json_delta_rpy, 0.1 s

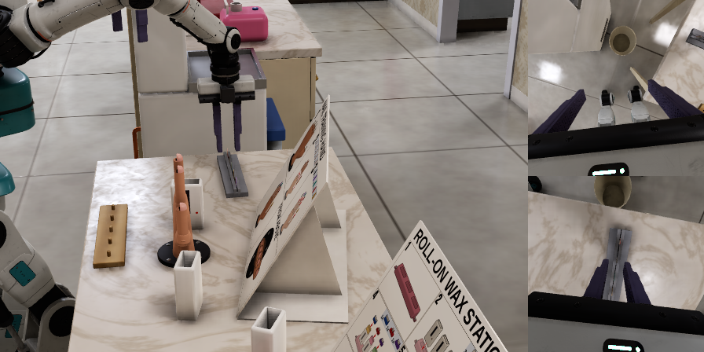R 494 -372 66, 1 -1 -100, 89 -46 1, 31. L 441 -4 276, 0 0 -100, 0 -100 0, 128. Base. Camera -471 -1866 802, 53 74 -42, 81 -59 -1

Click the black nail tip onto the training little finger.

{"right": {"position": {"x": 0.0, "y": 0.0, "z": -4.8}}}
